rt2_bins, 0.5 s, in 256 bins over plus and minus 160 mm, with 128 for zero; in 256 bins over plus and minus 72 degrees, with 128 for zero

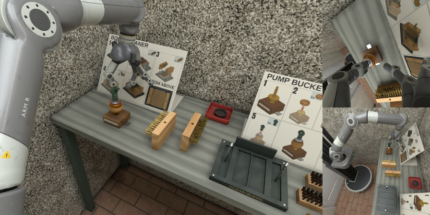R 671 220 159, -16 8 -98, 88 -44 -17, 43, tips 0 -36 177, 30 123 159, 0 30 178, -30 123 159. Base. Camera 106 -239 586, 72 35 -60, 47 -88 6

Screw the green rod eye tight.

0 101 111 127 128 129 135 190 128 129 128 128 128 128 128 128 128 128 128 128 128 128 128
